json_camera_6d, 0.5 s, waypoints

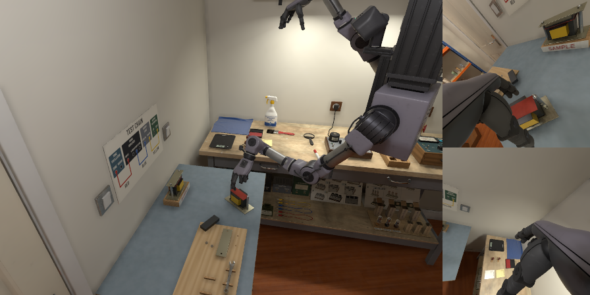R 345 -589 1271, 2 87 50, -74 -33 59, 96, tips 15 -12 123, 26 105 124, 5 106 125, -16 106 122, -40 102 103. L 97 185 1365, 4 88 48, 67 -38 63, 85, tips 15 4 125, 25 -94 127, 5 -98 126, -11 -40 66, -27 -38 59. Base. Camera 1857, -2 -87 -50
{"right": {"position": [0.345, -0.589, 1.271], "rotation": [-0.674, 0.378, -0.635, -0.739, -0.326, 0.590], "gripper": 0.096, "thumb": [0.015, -0.012, 0.123], "index": [0.026, 0.105, 0.124], "middle": [0.005, 0.106, 0.125], "ring": [-0.016, 0.106, 0.122], "little": [-0.040, 0.102, 0.103]}, "left": {"position": [0.097, 0.185, 1.365], "rotation": [-0.738, -0.294, 0.608, 0.674, -0.380, 0.634], "gripper": 0.085, "thumb": [0.015, 0.004, 0.125], "index": [0.025, -0.094, 0.127], "middle": [0.005, -0.098, 0.126], "ring": [-0.011, -0.040, 0.066], "little": [-0.027, -0.038, 0.059]}, "base": [0.000, 0.000, 0.000]}

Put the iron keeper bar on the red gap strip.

{"right": {"position": [0.345, -0.589, 1.271], "rotation": [-0.674, 0.378, -0.635, -0.739, -0.326, 0.590], "gripper": 0.096, "thumb": [0.015, -0.012, 0.123], "index": [0.026, 0.105, 0.124], "middle": [0.005, 0.106, 0.125], "ring": [-0.016, 0.106, 0.122], "little": [-0.040, 0.102, 0.103]}, "left": {"position": [0.060, 0.218, 1.330], "rotation": [-0.433, -0.419, 0.798, 0.901, -0.229, 0.368], "gripper": 0.061, "thumb": [0.015, -0.008, 0.125], "index": [0.024, -0.083, 0.126], "middle": [0.005, -0.084, 0.126], "ring": [-0.012, -0.041, 0.066], "little": [-0.027, -0.038, 0.059]}, "base": [-0.001, 0.000, 0.000]}
